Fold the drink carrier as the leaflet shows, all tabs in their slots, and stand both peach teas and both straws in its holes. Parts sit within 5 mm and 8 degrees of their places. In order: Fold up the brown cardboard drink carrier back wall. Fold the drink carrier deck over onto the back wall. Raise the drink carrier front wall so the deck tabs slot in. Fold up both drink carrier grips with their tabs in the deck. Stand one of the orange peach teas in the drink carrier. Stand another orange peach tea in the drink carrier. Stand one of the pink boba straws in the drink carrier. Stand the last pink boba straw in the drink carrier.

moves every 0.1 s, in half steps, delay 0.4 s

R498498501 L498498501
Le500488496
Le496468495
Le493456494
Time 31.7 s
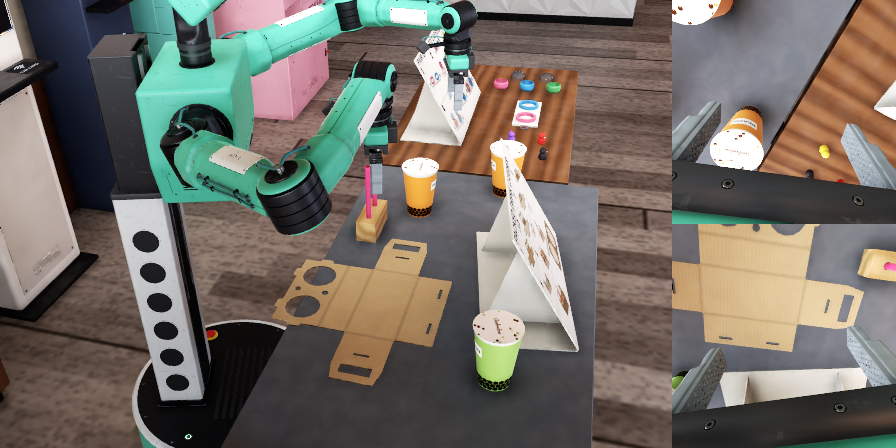C533 R511688584500600500501500600110e474648500 L568694695501600500500500600110e500651759

L496498500e494450490
Le493450488
L498498501e496456484
Le498476490
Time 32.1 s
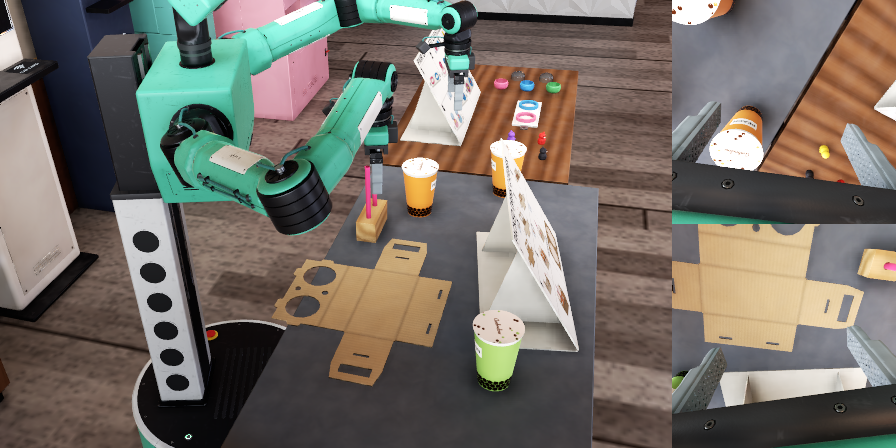C533 R511688584500600500501500600110e474648500 L568694695501600500500500600110e500648759

hold
hold
hold
B499500496
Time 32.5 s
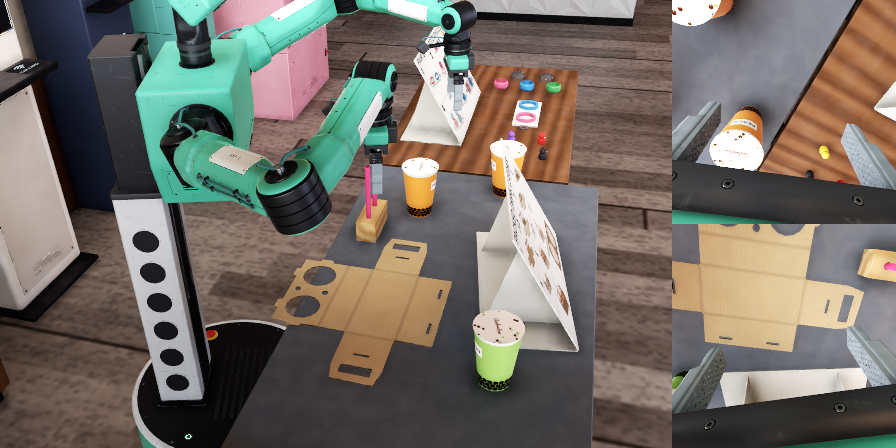C533 R511688584500600500501500600110e474648500 L568694695501600501500499600110e497637757

B498500486
B496500472
B495501459
B493501447
B491501437
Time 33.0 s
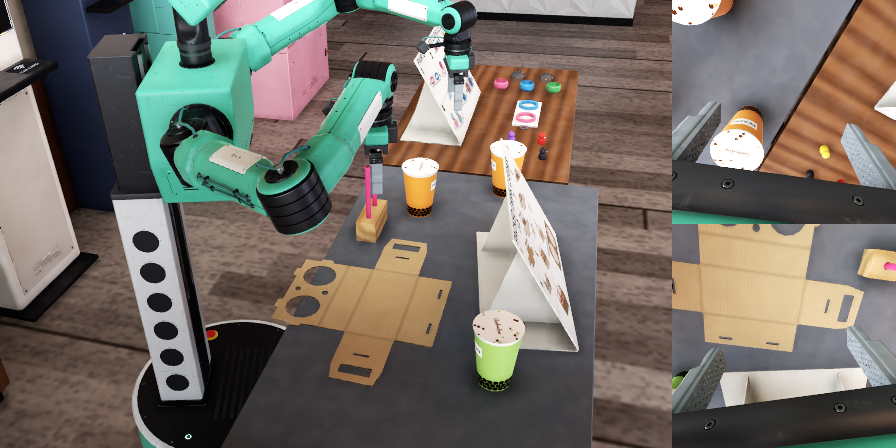C533 R510688583500600500502500600110e471648499 L568694693501600500501500600110e499637756

B490501430
B490501425
B490501424
B490501426
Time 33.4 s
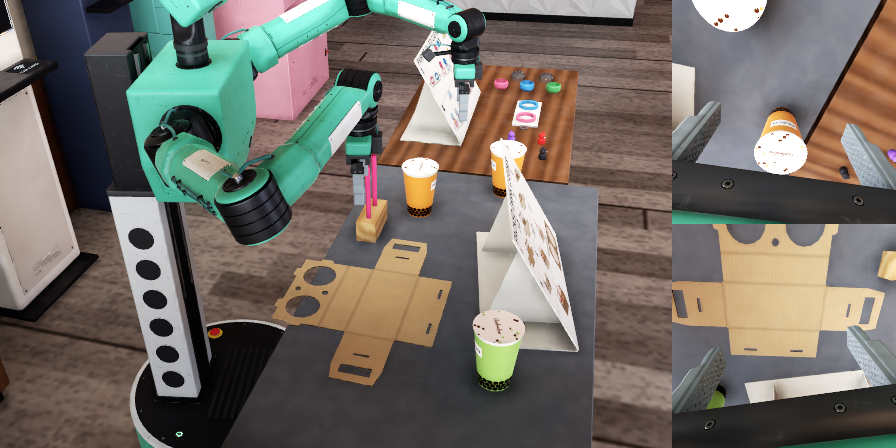C533 R501688572500600500513500599110e454648492 L570694675501600500512500599110e508636745

B491501431
B491501436
B492501447
B494500459
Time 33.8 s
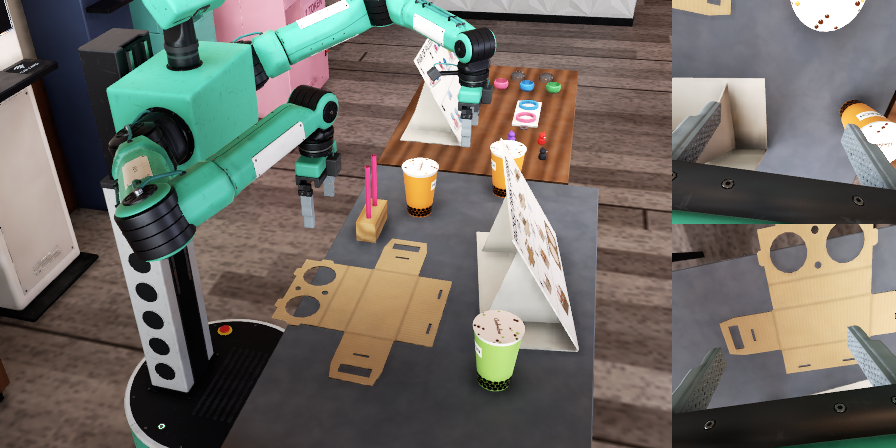C533 R476688550500600500536500593110e407648484 L568694633501600500535499594110e526636714

B497500472
B499500486
hold
hold
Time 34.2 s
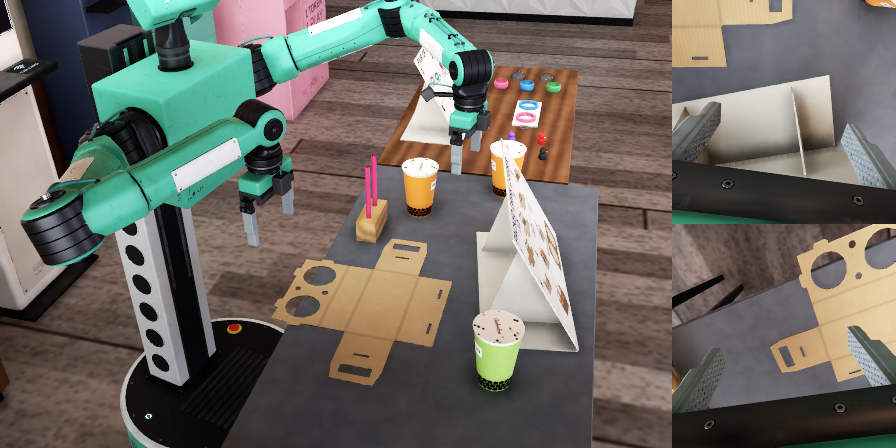C533 R457688539500600500550500586110e383648485 L561694607501600500550499587110e532636697

hold
hold
hold
hold
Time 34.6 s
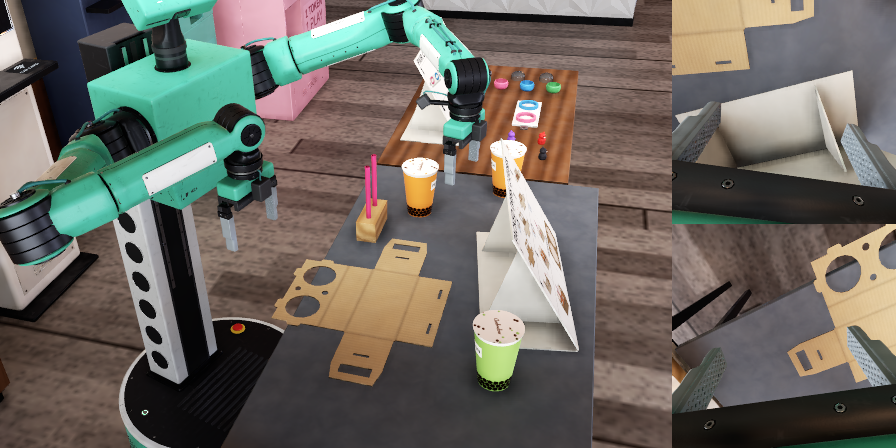C533 R451688536500600500555500584110e374648486 L558694598501600500554499584110e533637689

hold
R510508504505508502464 L494508485497510499460
R524518505510518504500 L491518467495520498460
R535530505516524507500 L489528451495528498460
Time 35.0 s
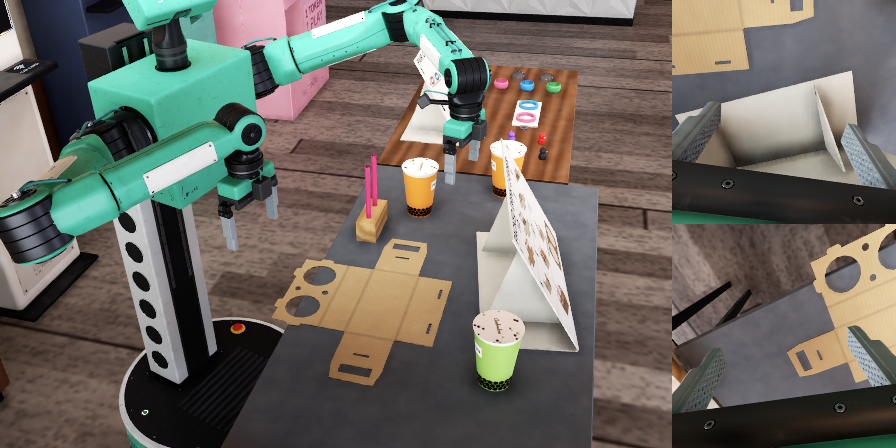C533 R451688536500600500555500584110e374648486 L558694599501600500554499584110e533636690

R542534507519528505500 L487532441493534499460
R544536508519532505500 L484534435492538497460
R545536510520532507500 L483534436492538497465e500522448
R547536509520532507500 L483534436490538497500e499522449
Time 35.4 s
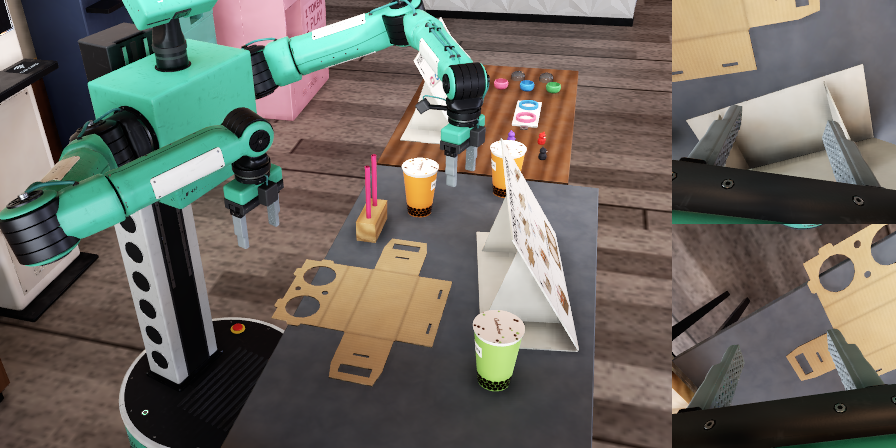C533 R454691537498600505562497579074e376649486 L557697594502600498562501578067e534638687

R547536509520532507500 L483536436490538497500
R547534509520532507500 L485534437492536497500
R549534508520532507500 L483534438492536497500
R549534508519532505500e528520504 L483534438490536497500
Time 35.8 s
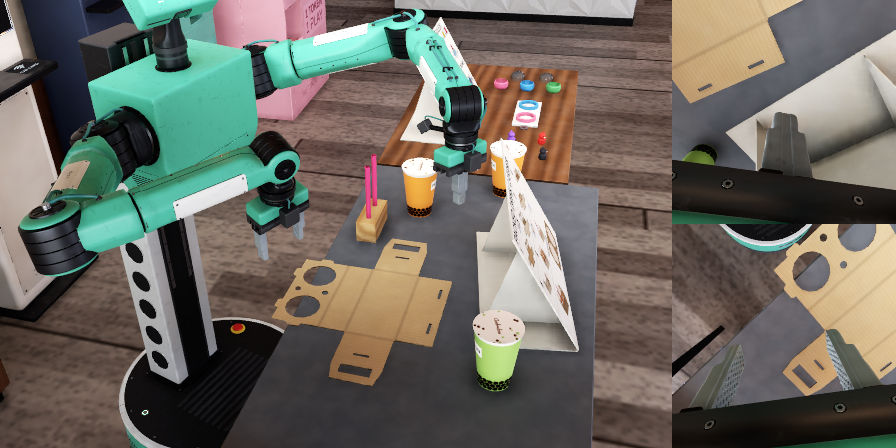C533 R466700538496597523580489559074e384654486 L554706578501600492583503555000e534644675

R546534507519532505500 L483534438490538497500
R549532508520532507500 L483534438492538497500e487532443
R549534508520532507500 L483534438492536497500e485532441
R549534508519532505500 L483534438490536497500e484536444
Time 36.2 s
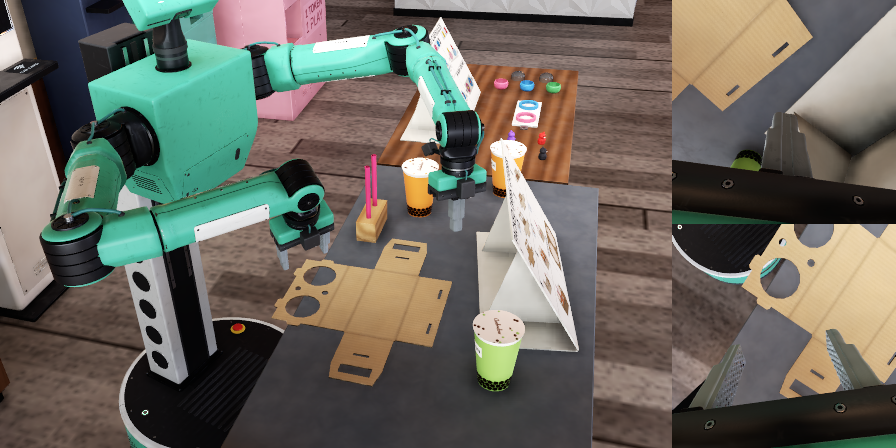C533 R476708540498593538592487536074e390659486 L551714564500599486595504531000e534651664

R549534508519532505500 L483536438490538497500
R551534508520532507500 L483532436490538496500
R551534508522532506500 L483536438492536497500
R550532506520532507500 L484550446492532497500
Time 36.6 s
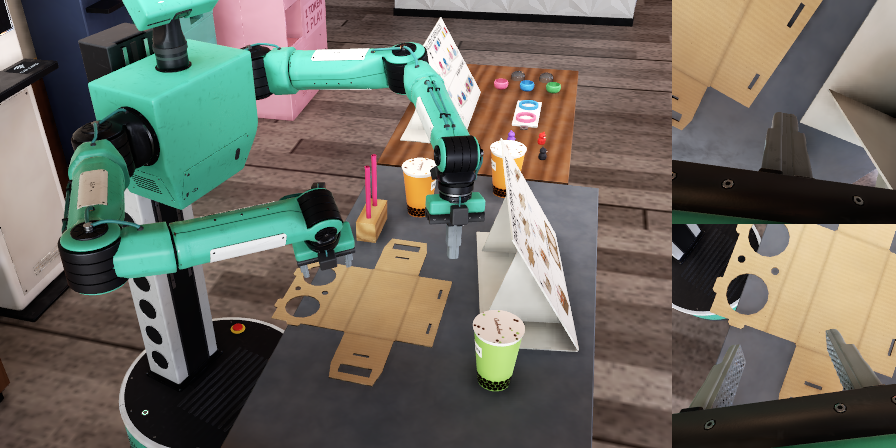C533 R487716541504586551599489512074e395665487 L547722550497598481600504503000e531658653

R550536506519532505500 L486564454492528497500
R546550507517530506500 L492570475495516498500e476548458
R539564506515526505500 L497564493e484538476
R524570505510516503500 L499538503
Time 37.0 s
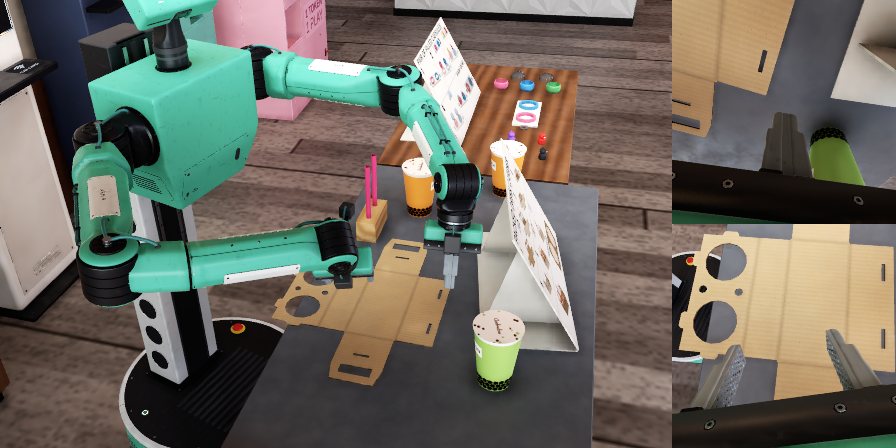C533 R498724541513577562599494487074e400672489 L544731537493597477597501476000e525667641

R508564503
R499538503
hold
hold
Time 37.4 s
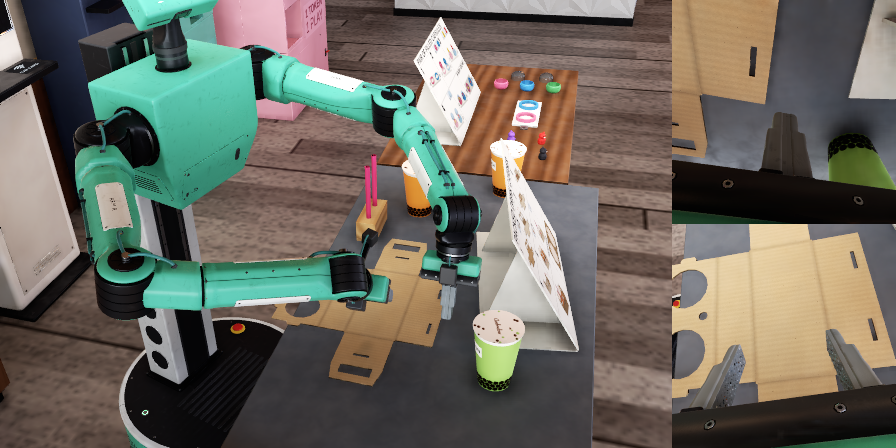C533 R506737542522571567595500469074e403682491 L543744533492597475595500469000e522674636

L500498504
hold
hold
L497496503
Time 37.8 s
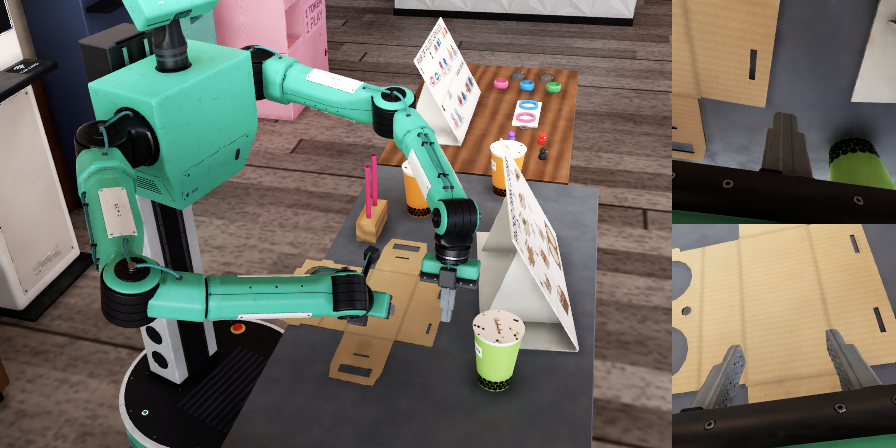C533 R506742542522571567595500469074e403684491 L543743533492597475595500469000e523674636

R497496503 L498496505
L498496505
hold
hold
hold
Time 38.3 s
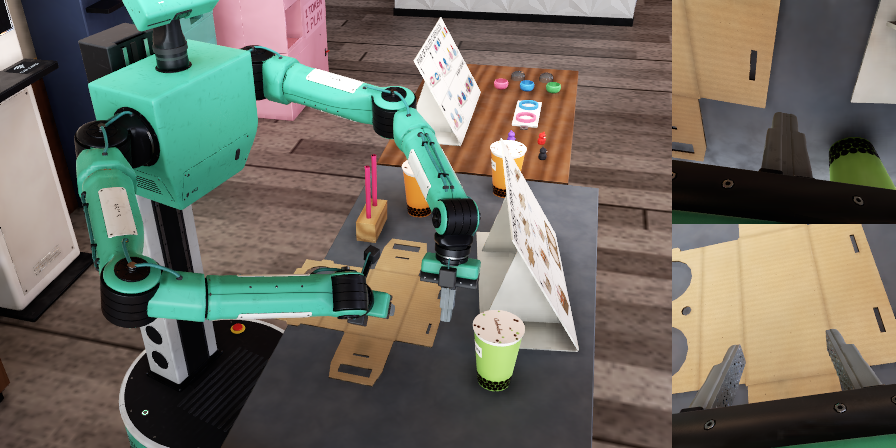C533 R506742542522571567595500469074e403684491 L543743533492597475595500469000e523674637

R500518504 L497522503
R498538505 L496546506
R497550503 L498554505
R501546502e510520509 L497544503
R499540503e515516509 L497534503
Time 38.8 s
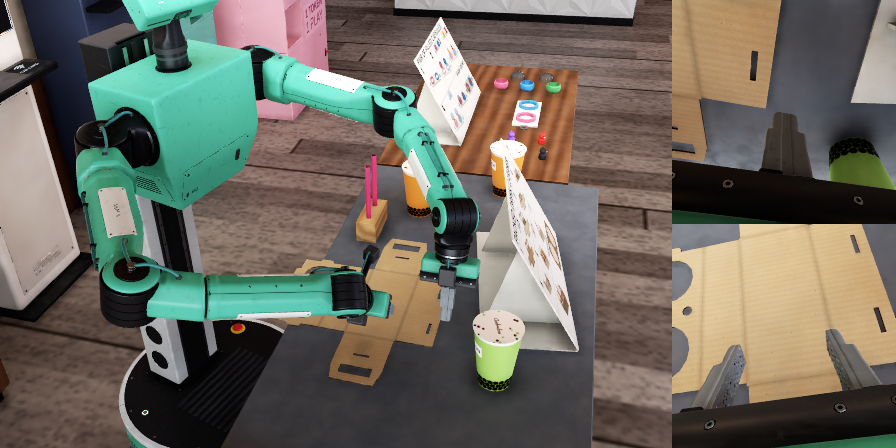C533 R506742542522571567595500469074e403684491 L543743533492597475595500469000e523674637

R499530503 L498526505
R499528503 L500514504
R499524503
R498524501
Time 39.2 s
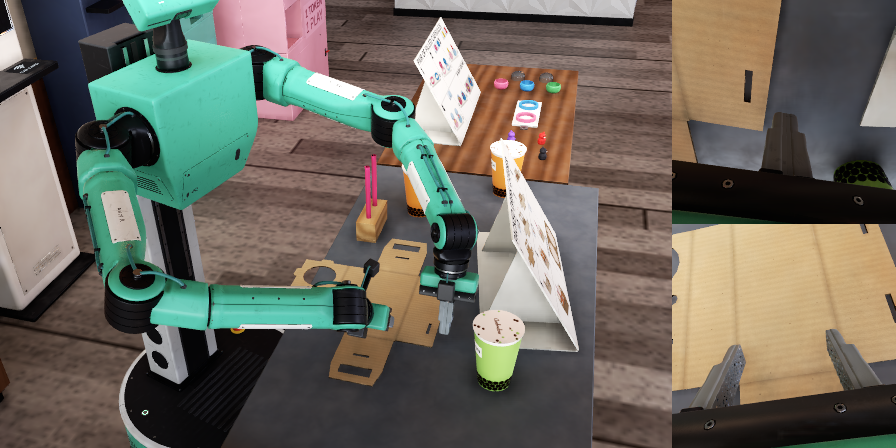C533 R506751543522571567595500469074e404689493 L542753534492597475595500469000e522680636

hold
hold
hold
R497522503 L491502506
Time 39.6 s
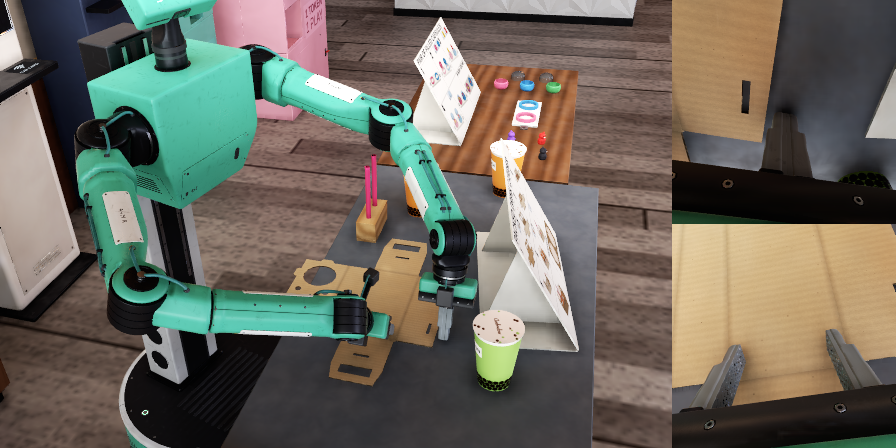C533 R506755543523570568595499469074e405691494 L542756534492596475595499469000e521682635

R497520503 L483500511502500499500
L479498511
L480498508
L484492504e502490499
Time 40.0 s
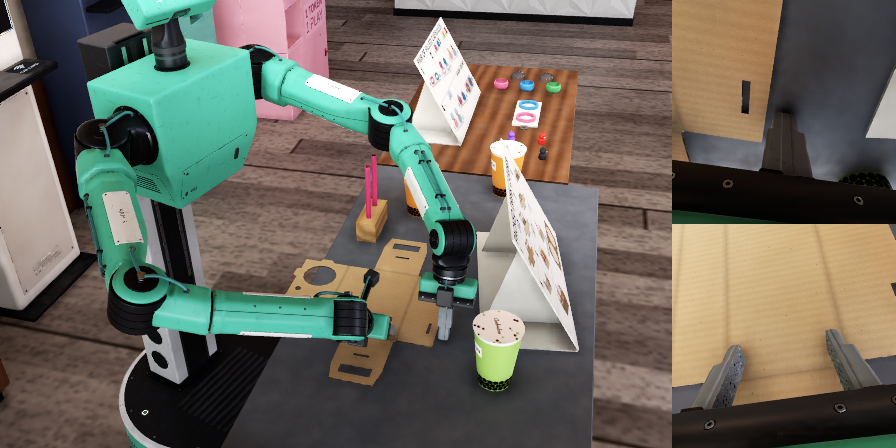C533 R506755542523569568595500469074e405691494 L542756534493596475595499469000e521682635

L488486503
L492482501
L490482502
L490478502
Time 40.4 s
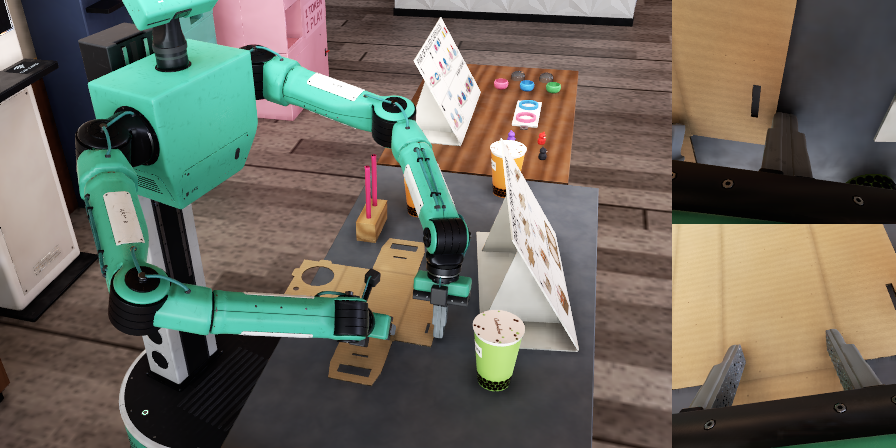C533 R507755542523570568595500469074e405691494 L540756536494597475595499469000e523681638

L487474501
L486470502
L484466502
L480464504
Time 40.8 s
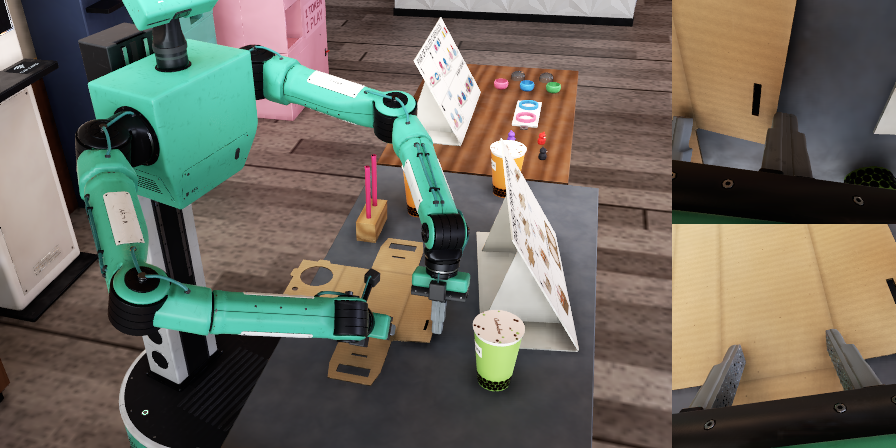C533 R507755542523570568595500469074e405691494 L539753536494597475595498469000e524678639

L474464506
L473466507
L469470508
R495520504 L467476509e505484507
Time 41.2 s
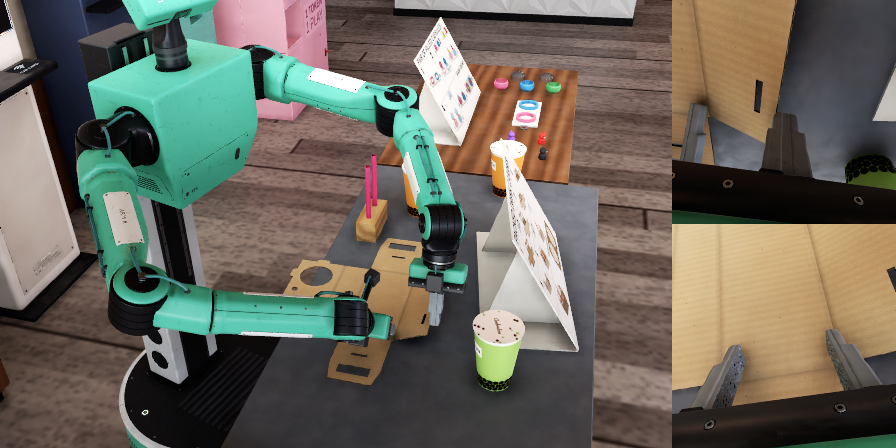C533 R506755542523570568595500469074e405691494 L537747536494597475595498469000e525674641

L469478508e504482509
L484468509e504480505
L500456515501502502500
L494464550504506500500
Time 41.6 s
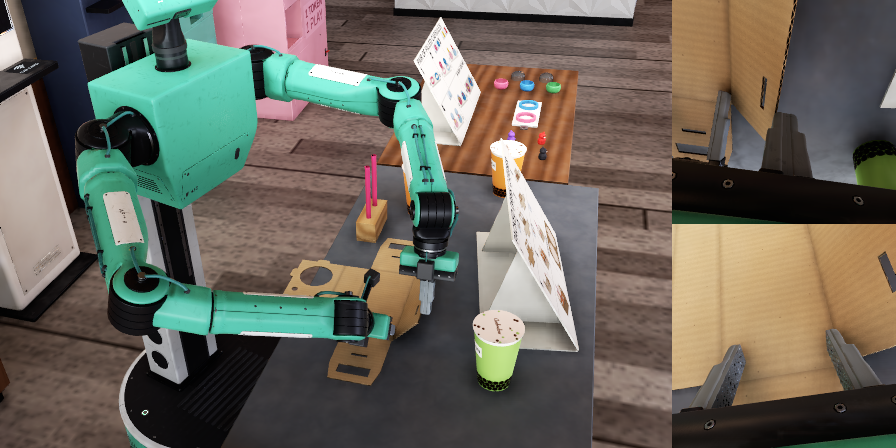C533 R506755542523570568595500469074e405691494 L532741538494597475595498469000e527671643

L478480584508510499500
L466490602508510499500
L459492601508510499540e523474573
L444496592511512500540e516474560
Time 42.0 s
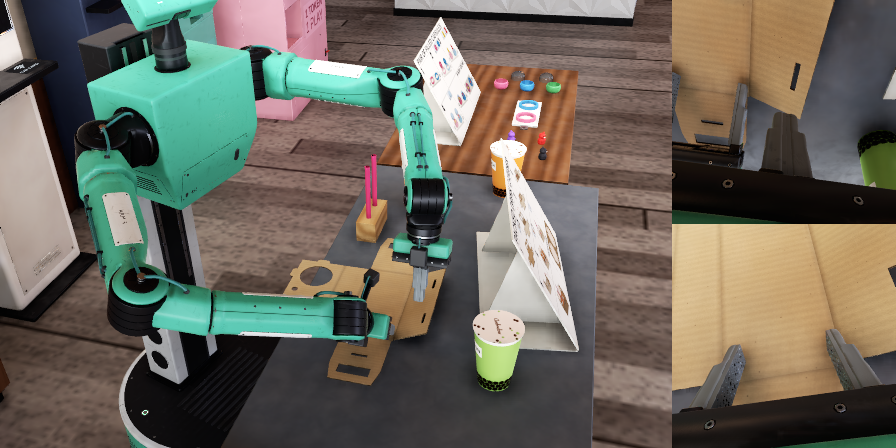C533 R506755542523570568595500469074e405691494 L530734541493597476595499468000e528666645

L428500579511514500540e510484539
L415504561512514502540e503488518
L405508547512512502540
L397508540513512501540
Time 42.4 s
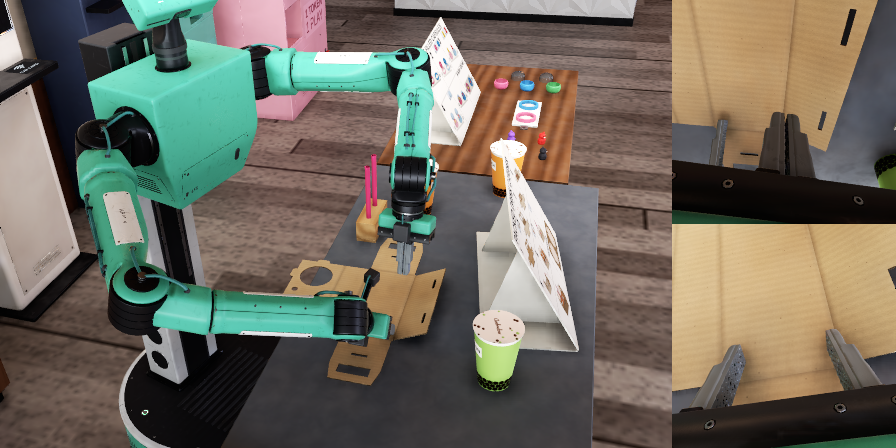C533 R506755543523570568595500469074e405691494 L522732562493598482592499461012e534661661

L398506537512514502500
L398508537512514502500e492494471
L398508537512512502500e489492463
L400508536512512502500e488496460
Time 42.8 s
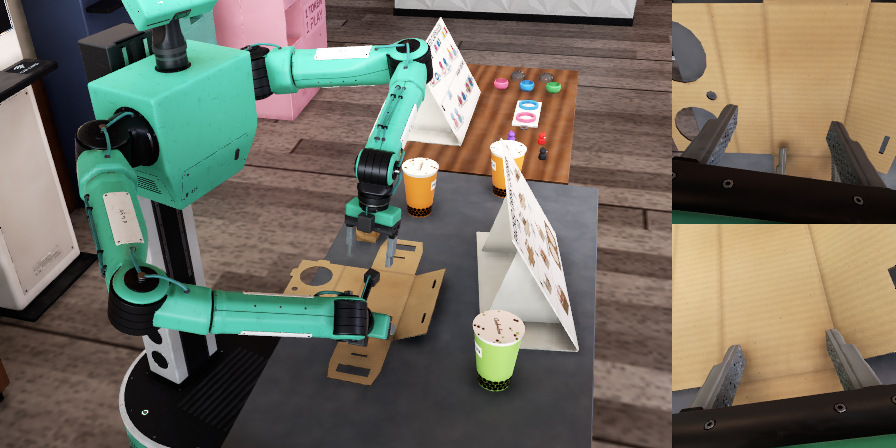C533 R506755543523570568595500469074e405691494 L504734574492599490588503453091e535657666

L400510536512512502500e483500453
L398512531510512503500
L399518524507512501500
L401524512507510501500
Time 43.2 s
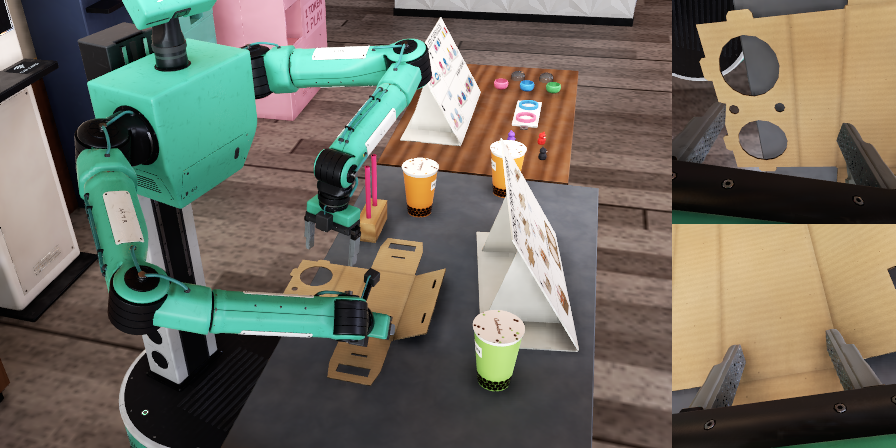C533 R506755543523570568595500469074e405691494 L482735582491600499583507445102e533656660

L404530502505506502500
L419530496503504503500e467522436
L436526496501504502500
L466512496
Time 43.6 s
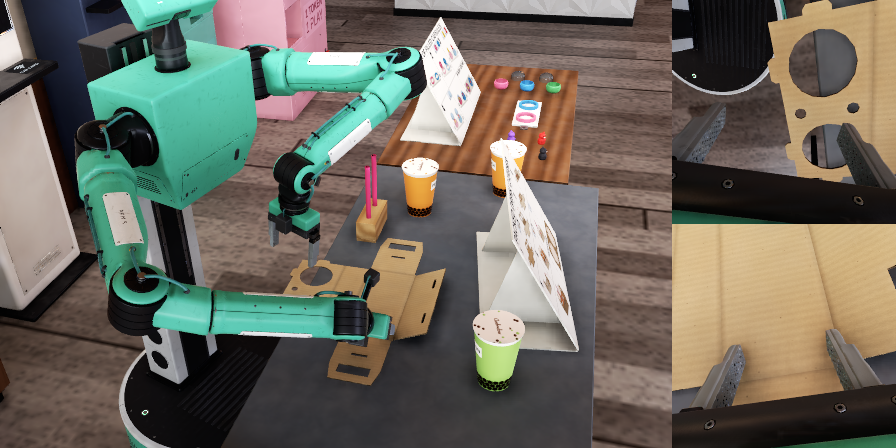C533 R506755543523570568595500469074e405691494 L460739587491599506578511439102e529657649

hold
hold
hold
hold
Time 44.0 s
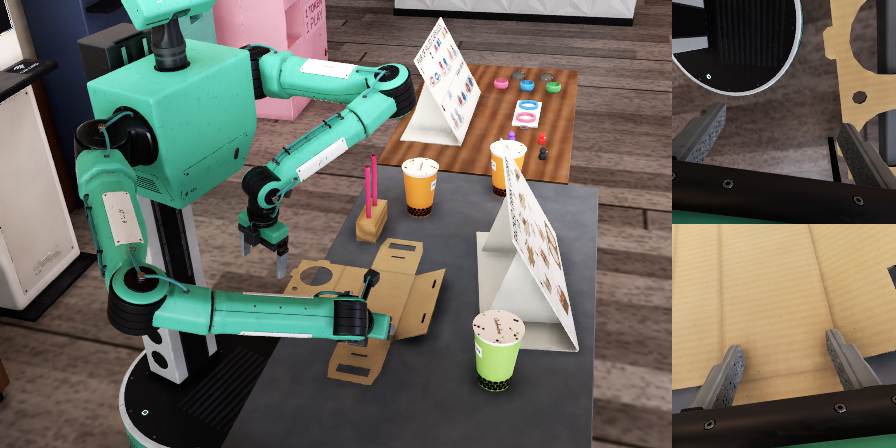C533 R506755542523570568595500469074e405691494 L444745587490599509576513436102e522661635

hold
L502500499
L502502499
hold
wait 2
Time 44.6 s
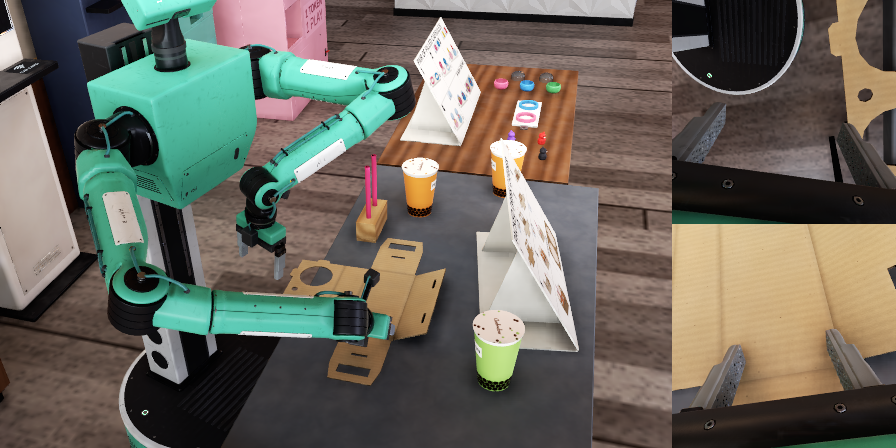C533 R506755542523570568595500469074e405691494 L444745586490599509576513436102e521661634

L497516499
L495532498500498500500
L495538498
L495536498
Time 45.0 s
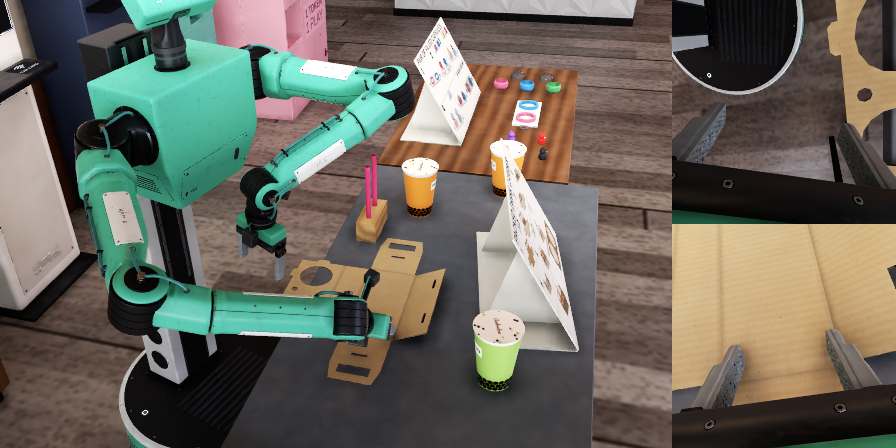C533 R506755542523570568595500469074e405691494 L444745586490599509576513436102e521662634

L497532499498498501500
L500524500
L504512500
L508504499
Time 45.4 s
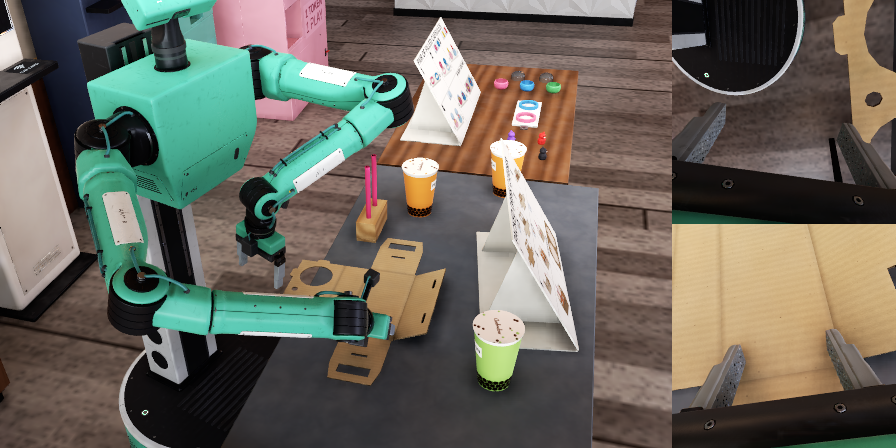C533 R506755542523570568595500469074e405691494 L443753585490599509576514437102e520667632

L510498498
L513498499
L511496500
L508494499
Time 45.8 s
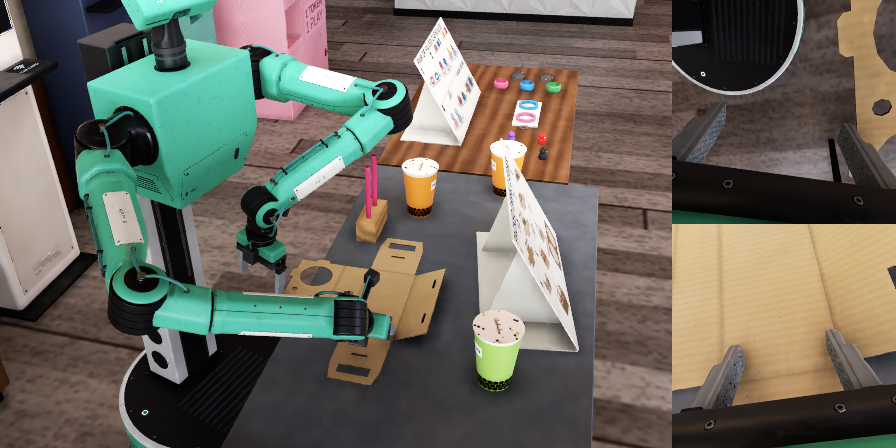C533 R506755542523570568595500469074e405691494 L443756585489599508577513438102e520669632

L506488498
L506482498
L507474497
L508466499e502472504
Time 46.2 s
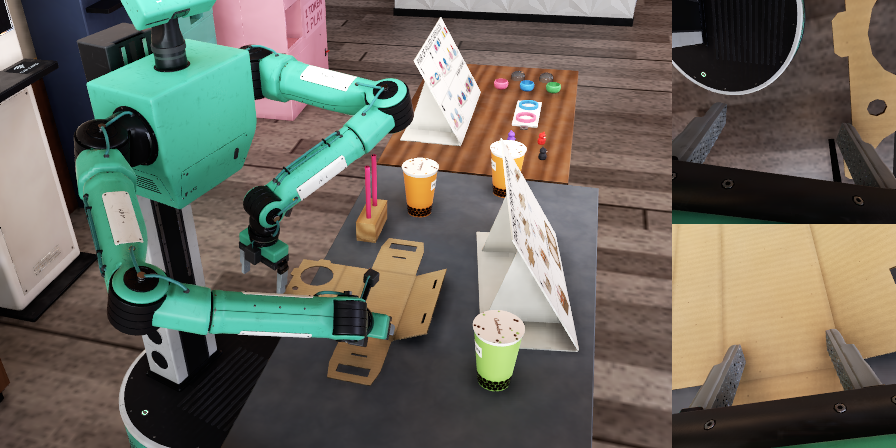C533 R506755542523570568595500469074e405691494 L444755585489599508577514437101e521669633

L512456497
L516448496
L521440494
L529432491
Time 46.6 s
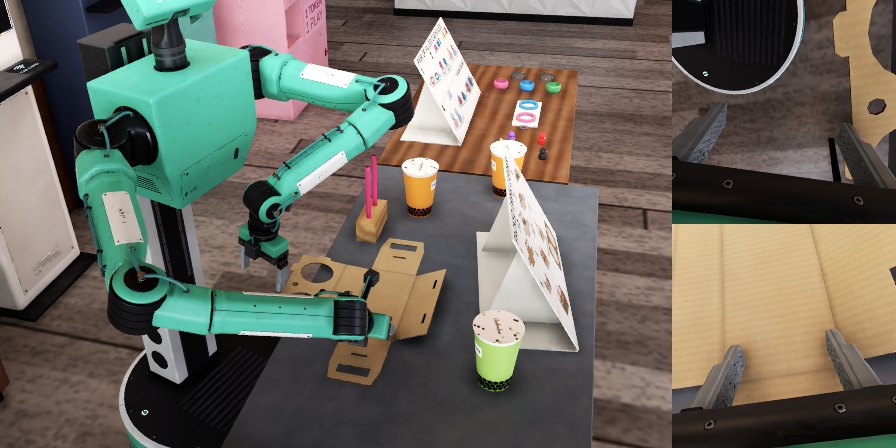C533 R506755542523570568595500469074e405691494 L444751585489599509577514438101e521667633

L537430489
L546430486496500495500
L556436484495500493500e512454534
L562442481495500493500e509456533
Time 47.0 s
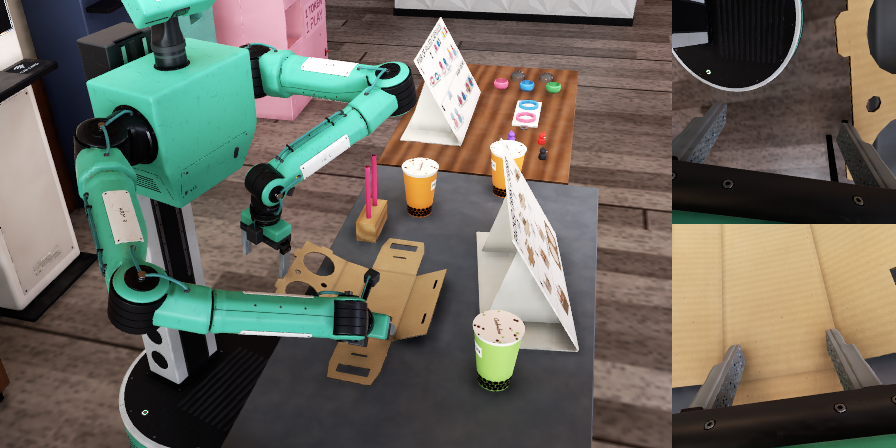C533 R506755542523570568595500469074e405691494 L447740584489599508577514438101e522660636

L569448478495500493500
L573456479493500494500
L579466477493500494500
L581476476495500493500
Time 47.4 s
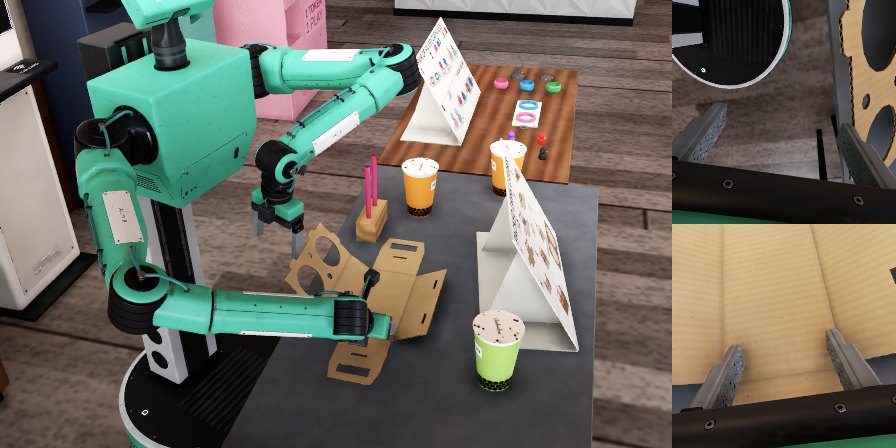C533 R506755543523570568595500469074e405691494 L457726581491599507577511438101e525652642

L581486476495500493500e507492523
L577494477496500495500
L560500484496500495500
L547504487
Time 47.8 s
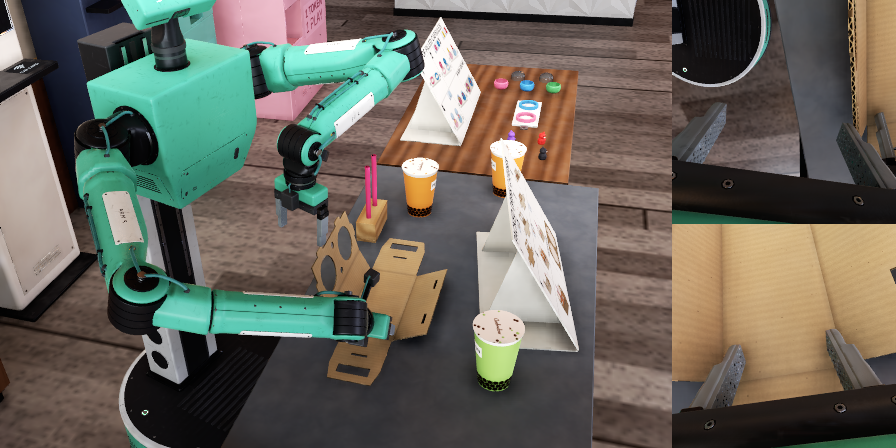C533 R506755543523570568595500469074e405691494 L472717577496600503578505437101e527646649

L545510488
L549514487
L552522485
L552528485e504518500
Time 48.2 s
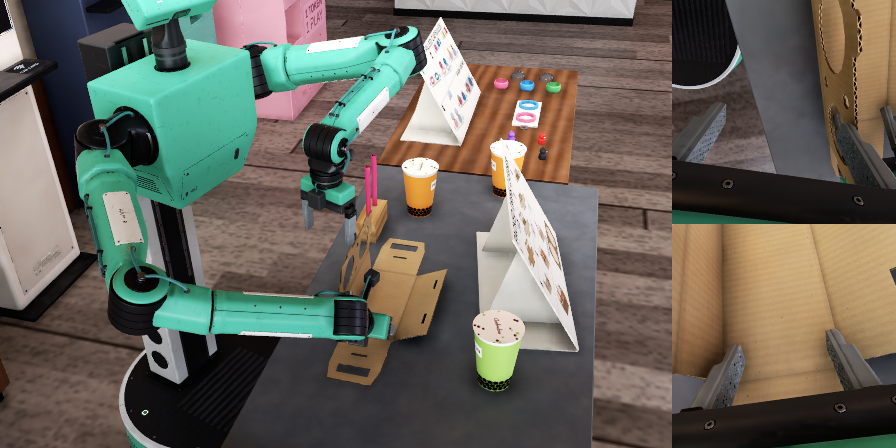C533 R506755542523570568595500469074e405691494 L487716572499600500577500437102e529646654

L549536487e503522497
L545546488e503526497
L541552490
L536556492
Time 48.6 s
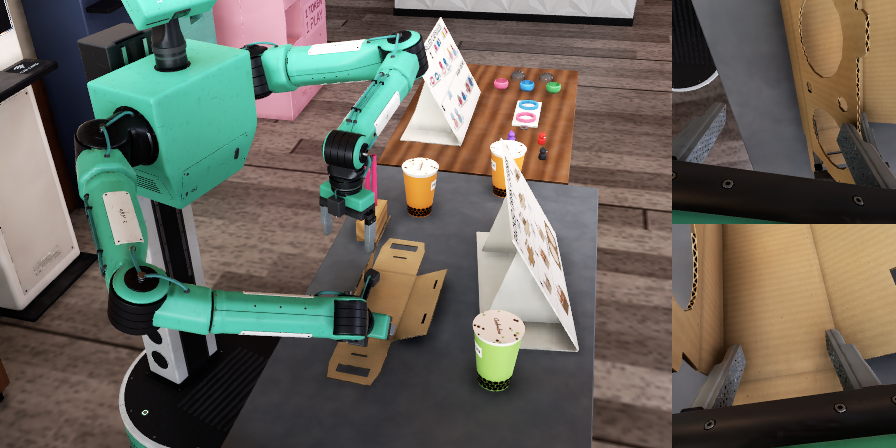C533 R506755542523570568595500469073e405691494 L496719569500600499578500437102e530649655

L524556495
L516552498
L506532500
L501514502
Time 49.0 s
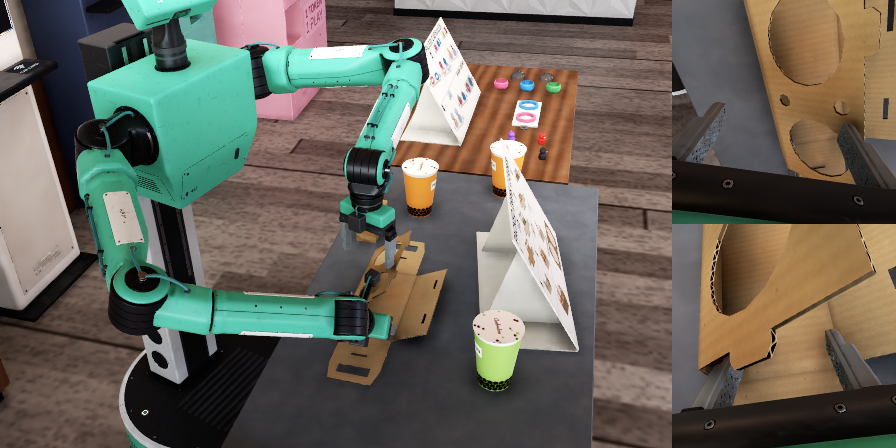C533 R507755542523570568595500469073e405691494 L506728566500600499577499437102e531653655

hold
hold
hold
L509508501497500497485
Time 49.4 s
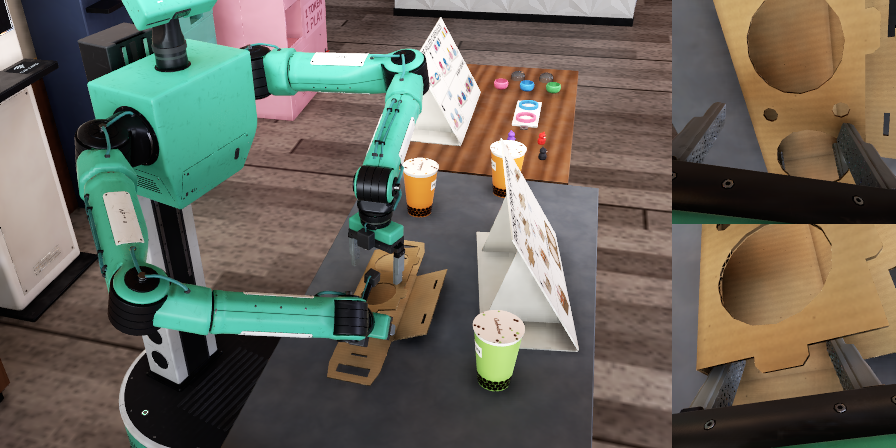C533 R507755542523570568595500469073e405691494 L509736565500600499577500437102e531659654

L516516502495502493500
L512522504495502493500
L505522502496500495500
L501522502497498497500
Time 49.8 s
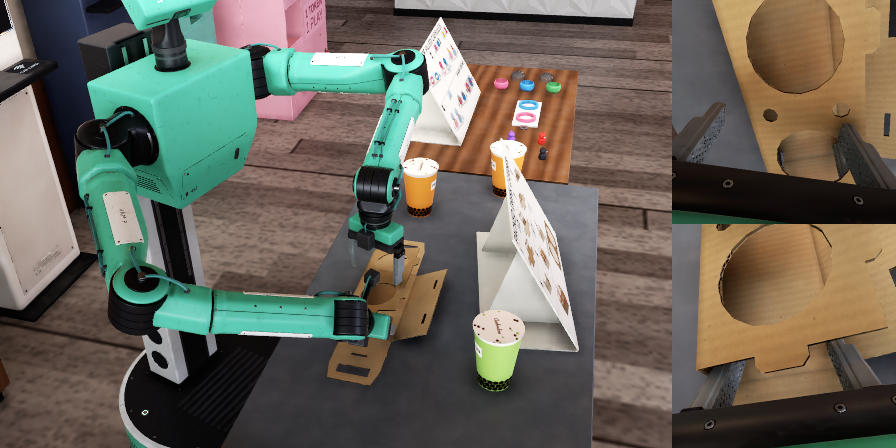C533 R506755542523570568595500469074e405691494 L510737565501600498577498436092e531659654

L499520503
L495518504
L493518505500498500497e498502496
L490518506
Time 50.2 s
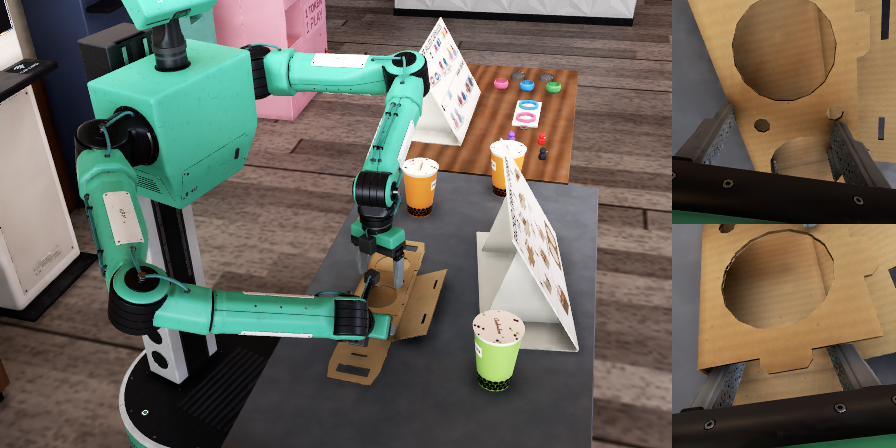C533 R507755542523570568595500469073e405691494 L512741565505600495576493436087e532661655

R495516504 L488520507499500498497
R494506502 L490520506
R496492500 L490522506
R494474485 L491522506
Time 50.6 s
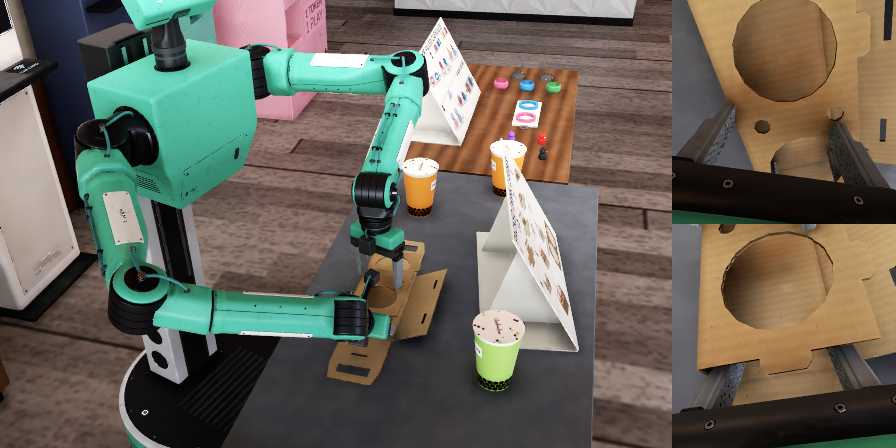C533 R506755542523570568595499469073e405691494 L511741565505600495576493436084e532661655

R488454466
R483440447
R490434437498500501460
R529450443496500502460
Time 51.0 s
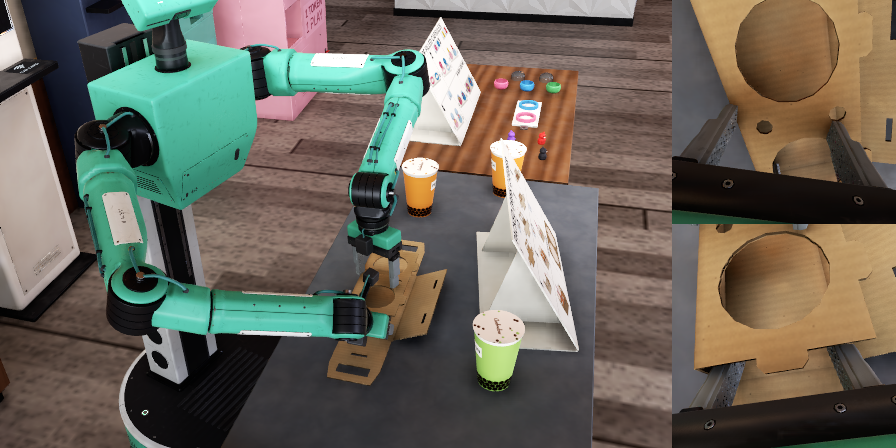C533 R506754542522570567595500469074e405691493 L510741566505600496576494436082e531660654

R571472462496500502460e573482524
R599486479494500502460
R604492490492500501466
R598500518491500499500
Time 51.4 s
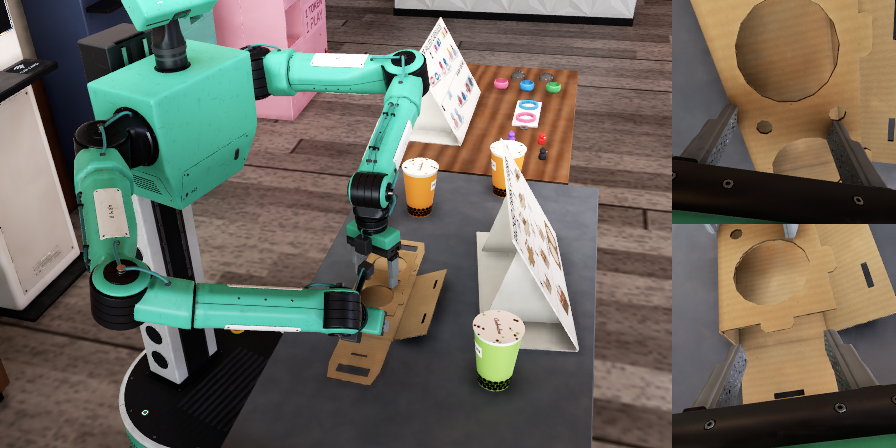C533 R503742530522571567595500468060e400685490 L509741566505600496576494436082e531660654

R588506546490500496500
R581512566487500495500
R575516573487502495500
R569524574490502496500
